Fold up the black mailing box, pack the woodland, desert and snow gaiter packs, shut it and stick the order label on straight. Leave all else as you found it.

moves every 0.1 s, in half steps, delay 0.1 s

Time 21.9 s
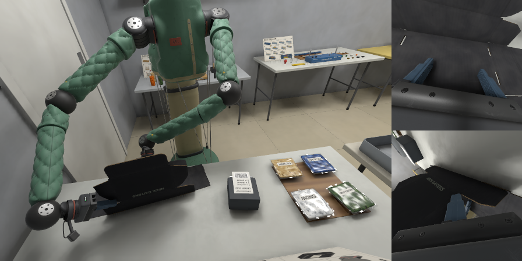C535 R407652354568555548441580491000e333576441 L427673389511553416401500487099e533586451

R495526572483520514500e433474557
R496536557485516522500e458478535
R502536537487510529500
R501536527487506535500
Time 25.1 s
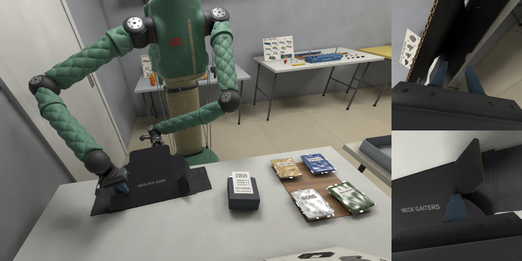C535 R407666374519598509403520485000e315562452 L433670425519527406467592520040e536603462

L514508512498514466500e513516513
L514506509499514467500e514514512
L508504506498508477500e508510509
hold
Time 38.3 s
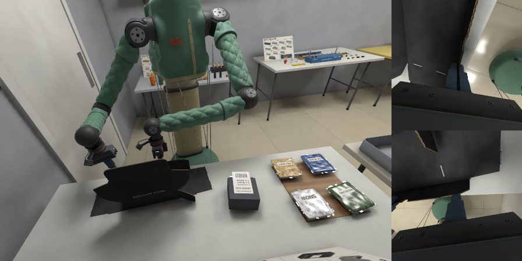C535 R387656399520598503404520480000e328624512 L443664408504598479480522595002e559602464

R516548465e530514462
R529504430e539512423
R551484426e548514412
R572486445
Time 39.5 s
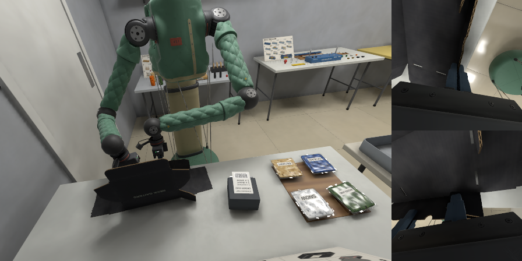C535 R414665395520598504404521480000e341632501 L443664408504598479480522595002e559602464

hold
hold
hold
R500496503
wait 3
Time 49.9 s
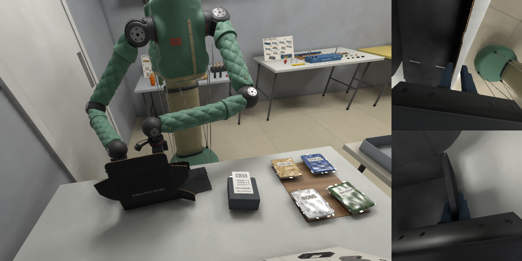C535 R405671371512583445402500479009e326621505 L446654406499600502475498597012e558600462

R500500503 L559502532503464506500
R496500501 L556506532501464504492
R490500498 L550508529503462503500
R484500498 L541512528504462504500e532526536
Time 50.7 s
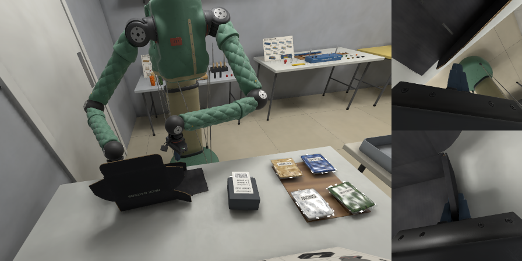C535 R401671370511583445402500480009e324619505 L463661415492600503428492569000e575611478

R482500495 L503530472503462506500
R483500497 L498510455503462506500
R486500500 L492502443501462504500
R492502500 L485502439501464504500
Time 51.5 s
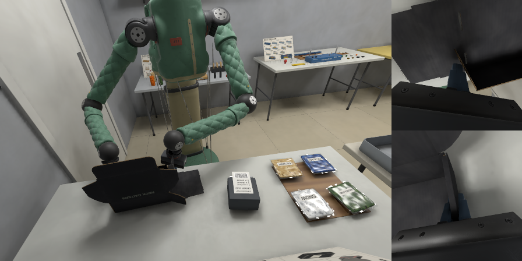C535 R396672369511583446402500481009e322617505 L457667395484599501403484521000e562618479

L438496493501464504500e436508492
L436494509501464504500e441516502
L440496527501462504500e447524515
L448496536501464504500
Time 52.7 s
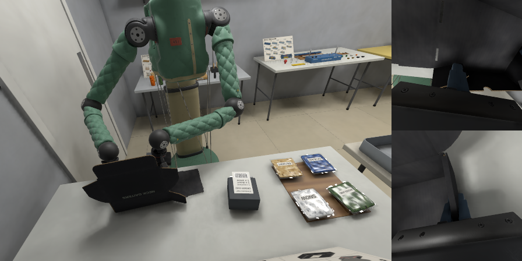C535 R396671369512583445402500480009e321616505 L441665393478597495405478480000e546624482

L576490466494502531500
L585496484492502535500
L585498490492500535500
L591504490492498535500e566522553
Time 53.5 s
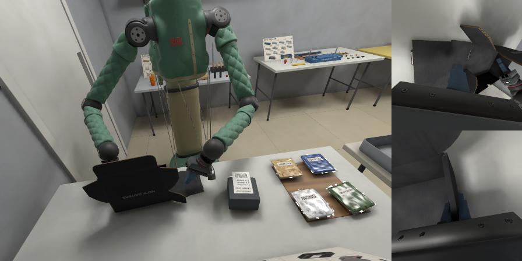C535 R396671369512583445402500480009e321616506 L477665381437576487425436485000e571630499

L530510410497500514500
L509510397498500507500
L496510404499500504500
L457506436497498503500
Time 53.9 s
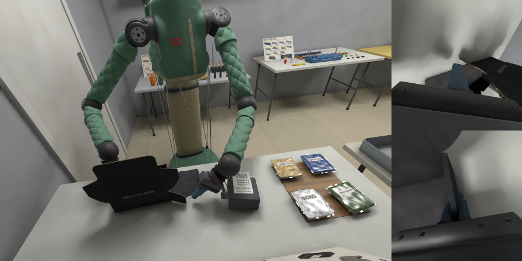C535 R396672369511583446402500480009e321616505 L483668362429569486432428486000e566626491

L427500476
L442498529497498500500
L476498568494494500500
L497502586489486494500e541546577
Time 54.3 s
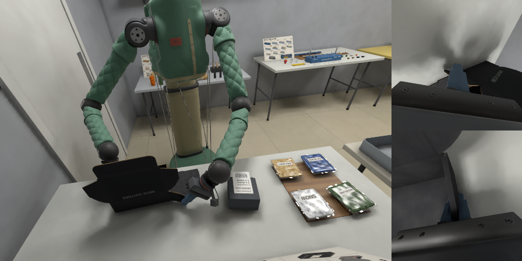C535 R396672369512583446402500479009e321616505 L473669360428568484433427486000e557625485

L492496583483482488500e540542578
L479496570482480481500e519534563
L467496552483480474500e495526538
L461496538485484470500
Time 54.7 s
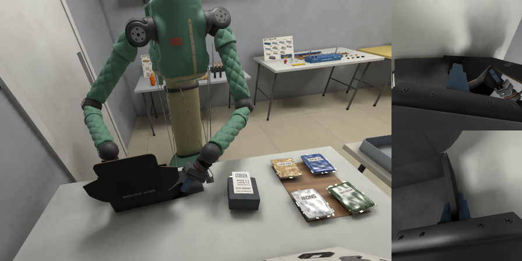C535 R396671369512582445402500479009e321616506 L469669376440572467427433485000e565634502

L464498526488488470500
L464496521491490467500
L466496516494490465500
L463496511496494465500
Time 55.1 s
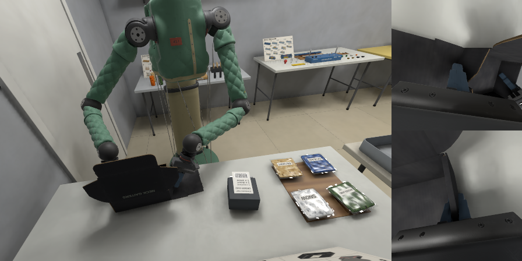C535 R396672369512583445402500479009e321616505 L462669381461581456415450483000e561637505

L459496504501496463500
L455496491503498463500
L448496481505498465500
L446498455503500475500e419456422
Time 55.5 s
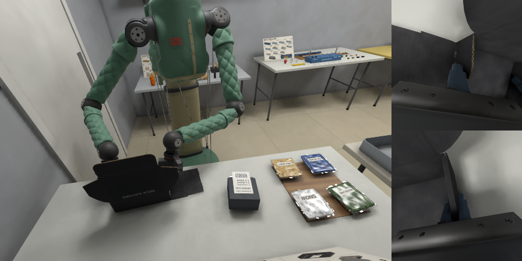C535 R396671369512583445402500479009e321616505 L452669380485588455405474481000e550635497

L447498437502500487500e423454429
L468496453
L490496487
hold
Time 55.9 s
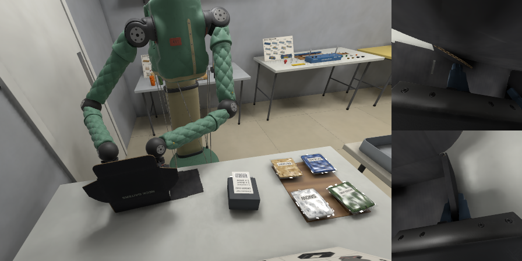C535 R396672369511583446402500480009e321616505 L443669370494590456403483480000e536627484

hold
R501504507 L505478534514504503500
R500508508 L509458567527506505500
R500508508496502499500 L516434571525504503500
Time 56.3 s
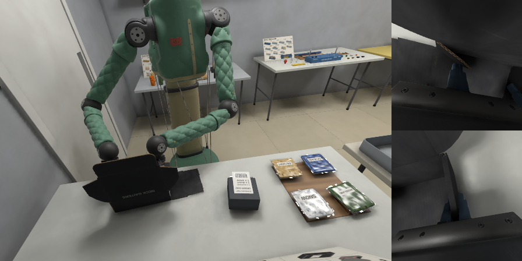C535 R396671370511583445402500480009e321616506 L444666375491592462403483481000e537627485

L524422560517502500500e520494495
L537422556503500494500e540496501
L551440556489498491500
L563464559479498490500
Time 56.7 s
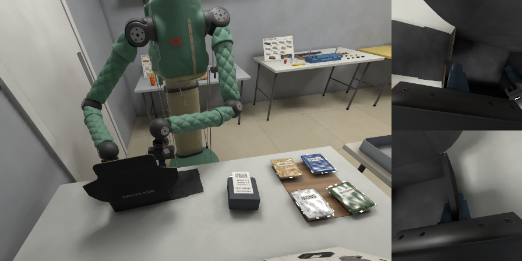C535 R395672370511583446402500480009e321616506 L450652387493595469403486480000e544628486

L567482560470496490500
R501506504496500496500 L564498563466496488500
R501506504496500493500 L558510563465496490500e574520562
R500506503496500490500 L547524563466496491500e565518565
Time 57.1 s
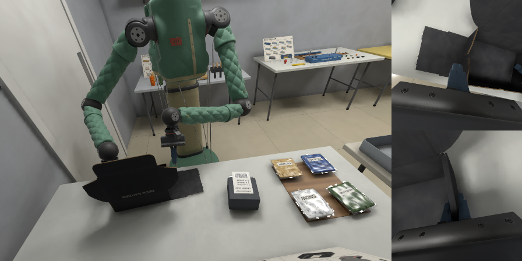C535 R395672370512583446402502480009e321616506 L464649400500586449403489481000e561633498

R500506503497500489500 L536540566466496491500e554522570
R500506503497500489500 L526554567466496491500e540524573
R500506503496500490500 L519564560469496491500e529524570
L515578533477498494500e513518551
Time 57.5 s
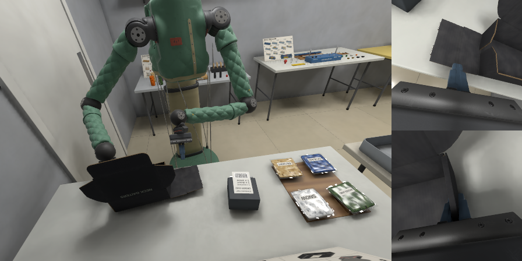C535 R395672370518583447402508481009e320615506 L471659413508570429402491480000e573638513

L510584502487500496500e501512527
L513556468494500497500e494500494
L512514449497500503500e495492474
L508480459497500517500e506492486
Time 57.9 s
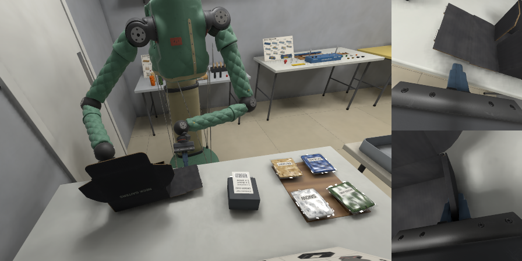C535 R395672370518583447402509481009e320615507 L473673411510564424402492480000e575640520

L502462484495500530510e517498509
R506506503493498501500 L500454497497502537509e524498519
R506506503493498507500 L500452497501504538520e527494513
R507506504493498510500 L500454492506506538500e527490505
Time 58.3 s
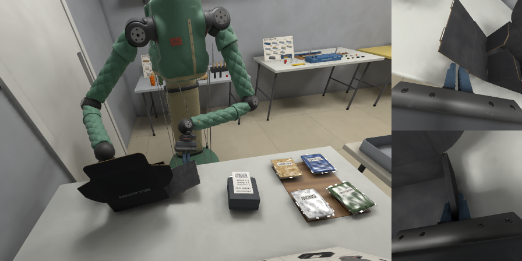C535 R395672370517583447402509482009e320615507 L474666407496563422406471481009e579639521

R504506501491496511500 L500456489509506538528e527486496
R503506503493496510500 L496454484509508538500
R503506503493496510500 L493458482509512536540
L488464473514516534521
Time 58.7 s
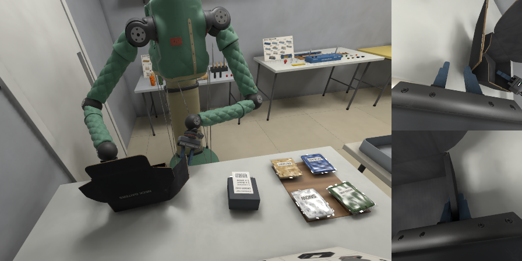C535 R395672370513583446402503482010e321616506 L473657404474564428417447483043e585637522

L481470466516518531519
R500506503494498503500 L470478454519520529500
L460482447521522524506e503450411
L450488451518520519500e487456412
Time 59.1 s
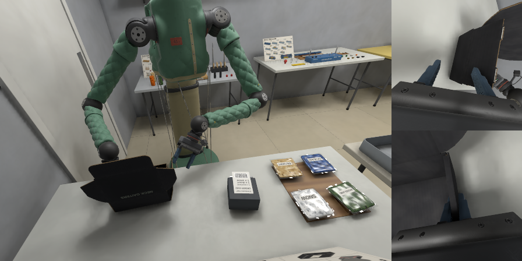C535 R395672370511583446402501481010e321616506 L468653395451565441428432485075e589630513

L441492459514516514491e470468426
L437498469508510509500e454484441
L438502479504506499488
L455510488506502483500
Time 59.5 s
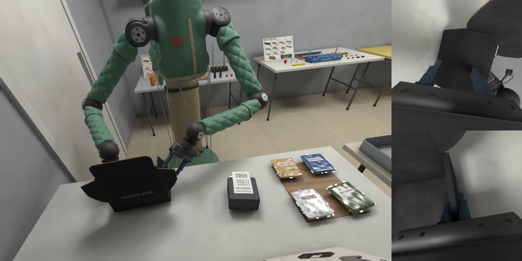C535 R395672370510583445402500482009e321616506 L456652387441565452432428486057e584624498

R503506503 L473510492506500469496
L487510496505498462500
L494514500505496459495
L501514499503496460500e463470447
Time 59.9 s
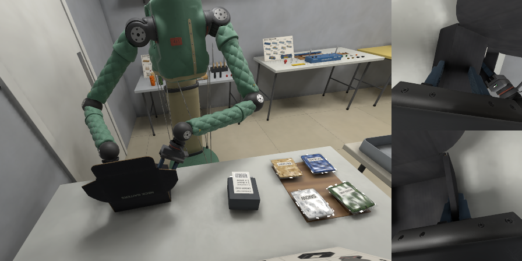C535 R395672370510583445402499482009e321616506 L450655385456578455418445484049e575621488

L501516499501496460493e461470448
L504518496499496459500e458472454
L504520496498496460492e455478460
L507520496492496463500e458480465
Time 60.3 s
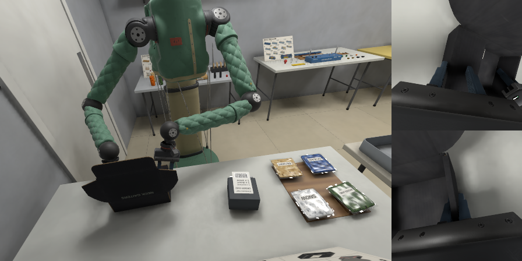C535 R395672370509583445402499482009e321617506 L450658385482587454406471481037e567615478

L507520496488496464487
L511522495485496464500
L511524495485498467500
L509520494489500480500
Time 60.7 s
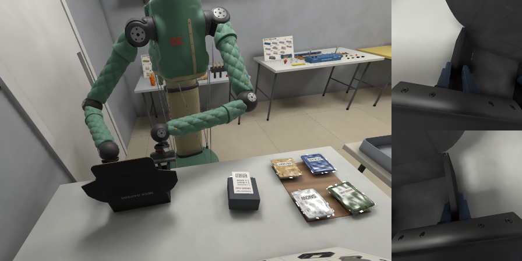C535 R395672370509583445402499482009e322617506 L452661384506584446402495480023e561611472

hold
L507502502
hold
hold
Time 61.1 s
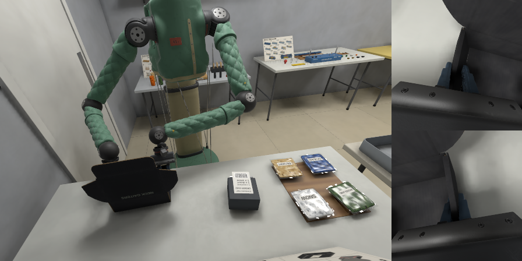C535 R395672370510583445402499482009e322617506 L452663383511582444402500481023e559611471

hold
L503524494499498499507
L503546492499498499497e479510501
L507536496
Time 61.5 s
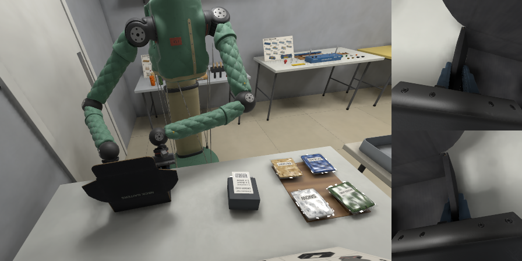C535 R395672370510583445402499482009e322616506 L452666382511582444402500480025e558611472

L510516499500500500481
L516508502
L520506503501498496490
L518506502503498494490
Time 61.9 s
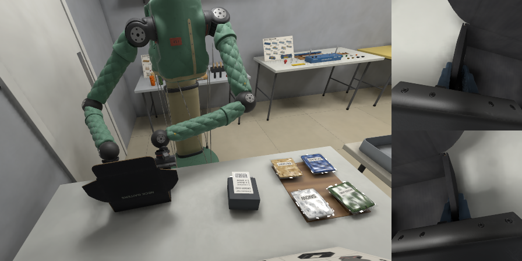C535 R395672370510583445402500482009e322617506 L453668382509581443402497481022e559612472

L516506502503498494490
L514508500503496494490
hold
hold
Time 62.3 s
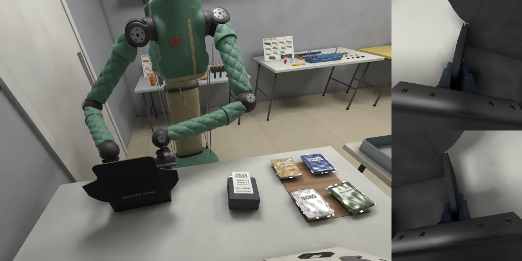C535 R395672370510583445402500482009e322617506 L453668382508582443402497481020e560612473

L514508500502498493500
hold
hold
hold
hold
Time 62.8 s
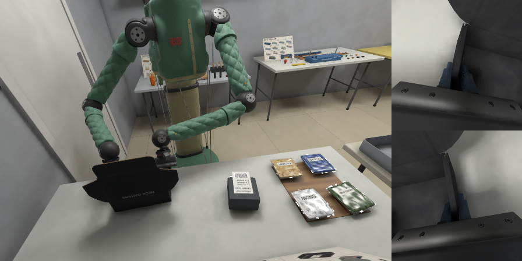C535 R396672370510583445402500482009e322617506 L453668382508582443402497482019e560612473

hold
hold
hold
L504510499502496493510
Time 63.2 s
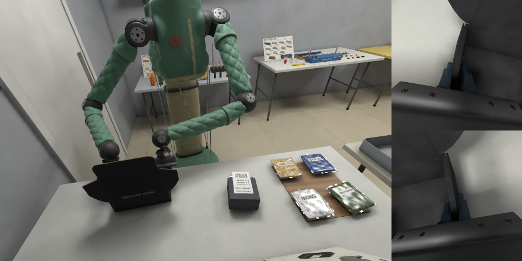C535 R396672370510583445402500482009e322617506 L453668382508582443402497482019e560612473

L497512497
L496514496
L497510497501498496490
L506498503500498497490
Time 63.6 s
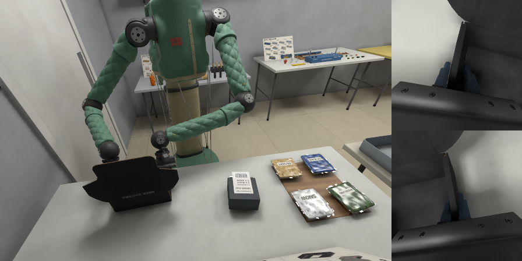C535 R396672370510583445402500481009e321617506 L452670382511582444402499481029e557613472

L510492504500500500490
L514492506500500500490
L515494504499498499490
L514496503500498497489
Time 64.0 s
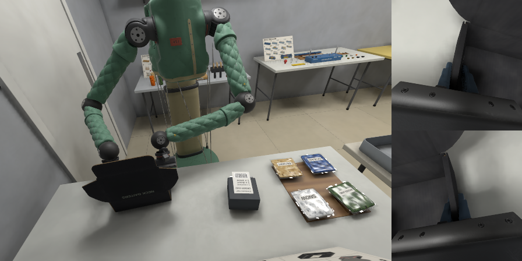C535 R396672370511583445402500480009e321616506 L453669382510582444402499481022e558613473

L510496502500498497491
L506496500500500497492
L504496501501500499493
L501496501500498500495
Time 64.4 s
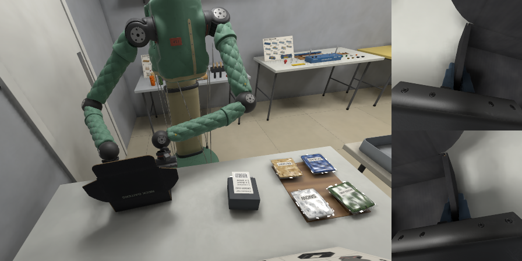C535 R396672370511583445402500481009e321616506 L454669382511582443402500481009e559613473

L501496501500498500495
L501496501500498500495
hold
L503498500500498500508
L503502500
L503508500e490498496
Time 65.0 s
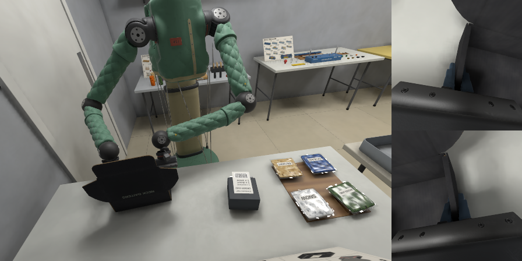C535 R396672370511583445402500481009e321616506 L454669382511582444402500481009e559612473

L503516500e489500497
L501520501e487504501
L501526501
L503526500
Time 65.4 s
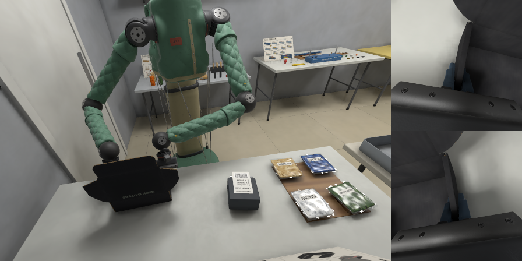C535 R396672370510583445402500481009e322617506 L454671382511582444402500481010e559612473

L503524500
hold
hold
hold
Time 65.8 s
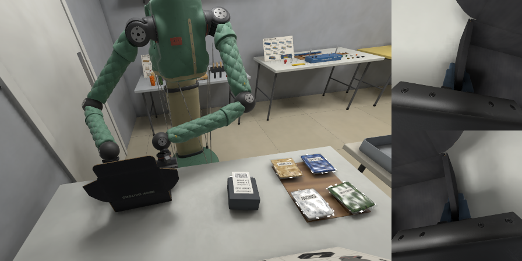C535 R396672370510583445402500481009e322617506 L454672382511584446402500480010e558613473

R501498501500500500500 L501498501500500500500
hold
hold
R501498504
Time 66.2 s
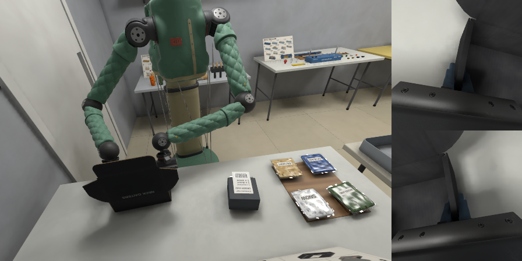C535 R395672370510583446402500481009e321617506 L454672382510584447402500481010e558613473

hold
R501494504 L501494504500500500500
R501494504500500500500
hold
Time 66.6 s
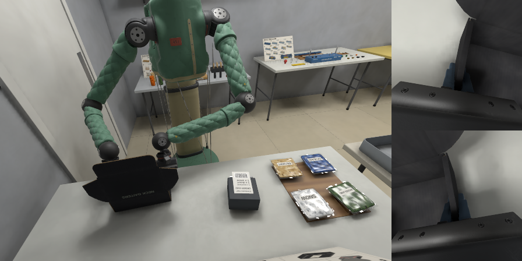C535 R395671370510583445402500481009e321617506 L454671382510584447402500481009e559613473

hold
R503496503500500500521 L501496501499500499520
hold
hold
hold
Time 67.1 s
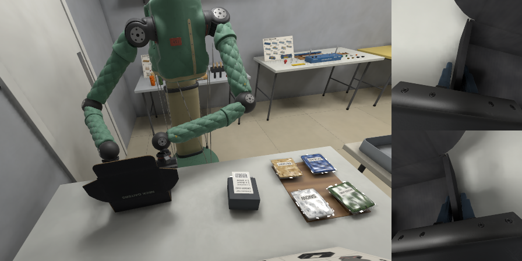C535 R396671370510583445402500482029e321617506 L454671382510584447402500481029e559613473

R500492503497498500500 L501492504497498500500
R500460514496496499500 L503458514490498498500
R497424528496498499500 L502420528492498500500e514488492
R488402539499500499500 L508396545494492506500e526486495
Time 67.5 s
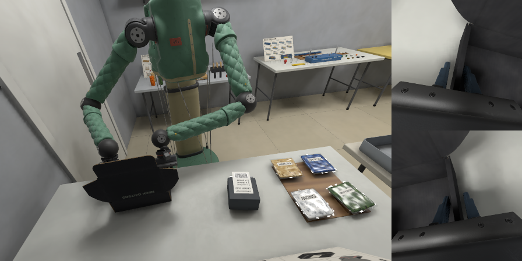C535 R395666372512582444402500480030e320615507 L454666384511582444402500480029e560612473

R475404538501500499503 L522396554494484511505e532496508
R446422513507500496500 L554420553490470524500e550520538
R420444486511500492506 L584446547485456534505e564540566
R406456472514498489500 L604460541482448539500e568548585
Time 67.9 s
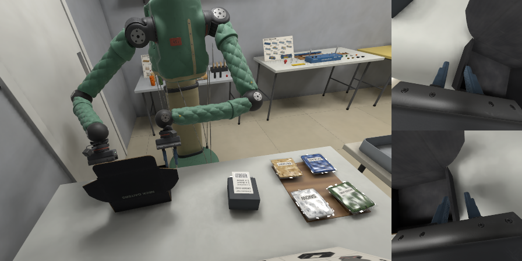C535 R387648376514583446402503480036e309603510 L462647394510580441407486465037e569612476

R404458470513498490500 L611462540481446541500e568546593
R441474485509500494500 L618470533482452536500e569536592
R477488497 L630476525487458532500e575526589
L634488512490468524500e577510579
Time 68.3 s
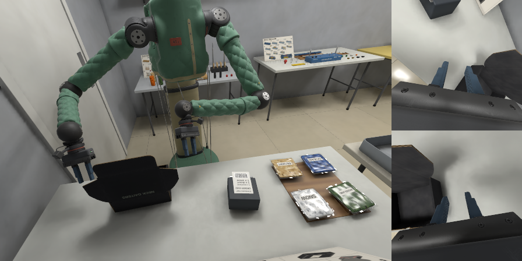C535 R371642372519586453403511480036e299589508 L486639401511575435433457439037e586622496

L640498501490474518503e579496573
L636502494491480514500e575488566
L634502492494482514500e571484565
L632502495494482514500e567480563
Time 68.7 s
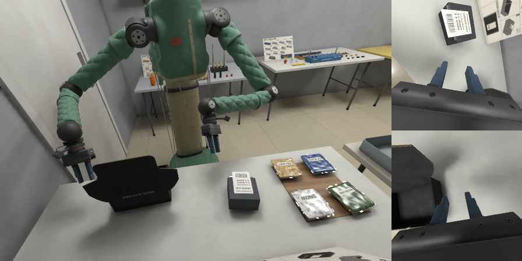C535 R372642372519586453403511480036e299589508 L515639401512573433452445432040e604621513

L637502495493482513500e565476565
L634502495493482513500e560476562
R501496501 L633502494493482513500e556474557
L633504494494484514500e550474555
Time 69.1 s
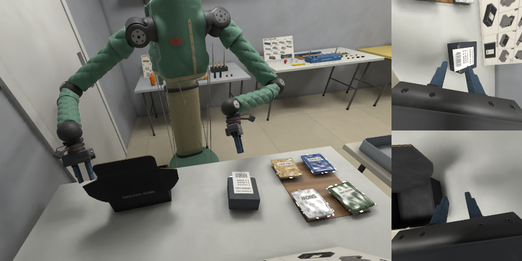C535 R371642372519586453403511480036e299589508 L543640399514571431467438429040e619616528

L636502494494484514500e547472555
L632500495493482513500e542472549
L632502495493482513500e537470544
L633502494494482514500e535472539
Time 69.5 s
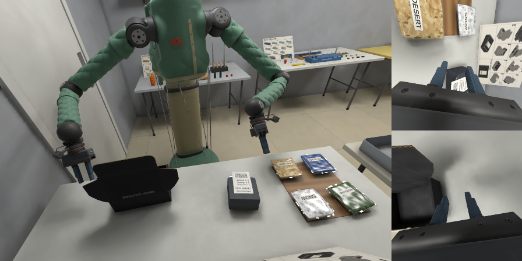C535 R372642371519586453403511480036e299589508 L572641397516570430483432429040e630610541

L633502494494482514500e532472536
L633502494493482513500e528474532
L633500494493484513500e524474527
L632502495494484514500e519476523
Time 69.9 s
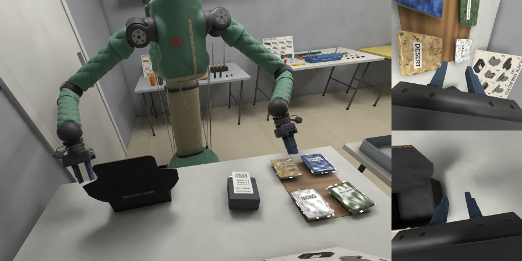C535 R371642371519586453403511480036e299589508 L601642395518568429499428431040e638603550

L636502494494482514500e517478517
L629508489494482511500e511486506
L619520482494484511500e503494492
L583542465e486514469
